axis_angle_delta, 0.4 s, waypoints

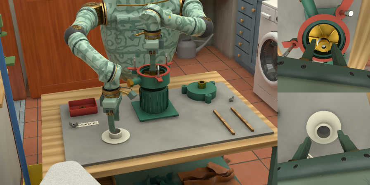R 645 -256 75, 0 1 -100, 92 -39 0, 70. L 489 -56 224, -1 0 -100, -96 28 1, 40. Base. Camera 1910 -436 836, -87 19 -45, 24 97 -4

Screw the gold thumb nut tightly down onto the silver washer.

right position: 0.0 0.0 0.0
left position: 0.0 0.1 0.1; rotation: 0.01 0.00 1.00 54.3
